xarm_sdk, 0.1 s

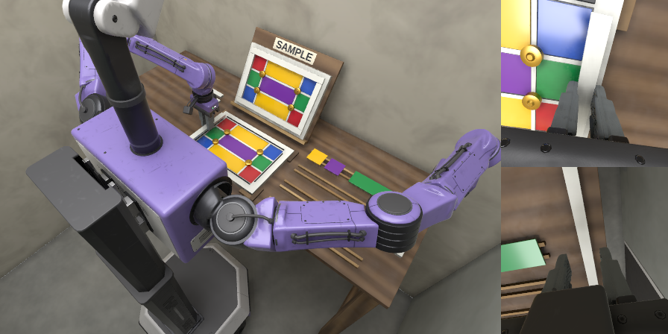R 566 -554 95, 0 0 -100, 2 -100 0, 38. L 378 198 49, 0 0 -100, -2 100 0, 19. Base. Camera -131 -449 819, 47 40 -79, 65 -76 0
right.set_servo_cartesian([565.7, -553.5, 95.2, 180.0, 0.0, 1.3])
right.set_gripper_position(342)
left.set_servo_cartesian([377.6, 198.4, 49.0, 179.8, 0.0, -179.0])
left.set_gripper_position(171)
base.move(0.0, 0.0, 0.0)

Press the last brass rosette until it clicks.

right.set_servo_cartesian([565.8, -553.4, 95.1, 179.9, 0.0, 1.3])
left.set_servo_cartesian([378.3, 199.2, 41.8, 180.5, 0.1, -178.5])
left.set_gripper_position(0)
base.move(0.1, 0.0, 0.0)
